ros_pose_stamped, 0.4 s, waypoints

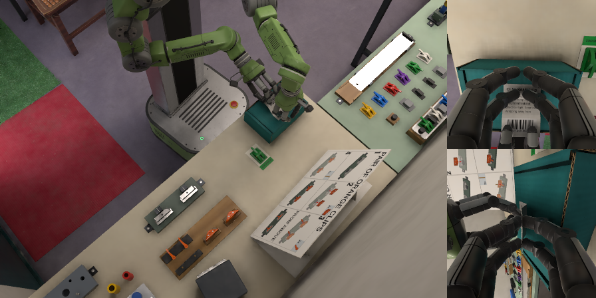R 436 -52 104, 89 -9 -44, -44 4 -90, 0, tips 18 -4 146, 18 7 145, -18 6 146, -18 -5 146. L 511 -60 90, 8 0 -100, -9 -100 -1, 3, tips 19 9 147, 18 -10 147, -18 -10 146, -18 9 146. Base. Camera 758 -707 1364, -24 29 -93, 76 65 1
right_pose: {position: {x: 0.4362, y: -0.0524, z: 0.1038}, orientation: {x: -0.569, y: 0.628, z: -0.393, w: 0.356}}
right_gripper: {position: 0.0000}
right_thumb: {thumb_x: 0.0183, thumb_y: -0.0045, thumb_z: 0.1460}
right_index: {index_x: 0.0184, index_y: 0.0069, index_z: 0.1454}
right_middle: {middle_x: -0.0184, middle_y: 0.0061, middle_z: 0.1460}
right_ring: {ring_x: -0.0184, ring_y: -0.0055, ring_z: 0.1461}
left_pose: {position: {x: 0.5105, y: -0.0601, z: 0.0898}, orientation: {x: -0.998, y: 0.046, z: -0.040, w: 0.001}}
left_gripper: {position: 0.0031}
left_thumb: {thumb_x: 0.0185, thumb_y: 0.0093, thumb_z: 0.1467}
left_index: {index_x: 0.0184, index_y: -0.0098, index_z: 0.1471}
left_middle: {middle_x: -0.0184, middle_y: -0.0095, middle_z: 0.1463}
left_ring: {ring_x: -0.0184, ring_y: 0.0094, ring_z: 0.1463}
base: {forward: 0.0000, left: 0.0000, turn_left: 0.000}

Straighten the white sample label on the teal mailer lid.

right_pose: {position: {x: 0.4367, y: -0.0523, z: 0.1033}, orientation: {x: -0.572, y: 0.632, z: -0.387, w: 0.353}}
right_thumb: {thumb_x: 0.0183, thumb_y: 0.0049, thumb_z: 0.1412}
right_index: {index_x: 0.0184, index_y: -0.0032, index_z: 0.1414}
right_middle: {middle_x: -0.0184, middle_y: -0.0049, middle_z: 0.1414}
right_ring: {ring_x: -0.0184, ring_y: 0.0064, ring_z: 0.1401}
left_pose: {position: {x: 0.5101, y: -0.0588, z: 0.0815}, orientation: {x: -0.998, y: 0.046, z: -0.041, w: 0.000}}
left_gripper: {position: 0.0182}
left_thumb: {thumb_x: 0.0185, thumb_y: 0.0173, thumb_z: 0.1467}
left_index: {index_x: 0.0184, index_y: -0.0178, index_z: 0.1471}
left_middle: {middle_x: -0.0184, middle_y: -0.0196, middle_z: 0.1470}
left_ring: {ring_x: -0.0184, ring_y: 0.0197, ring_z: 0.1470}
base: {forward: 0.0001, left: 0.0000, turn_left: 0.000}
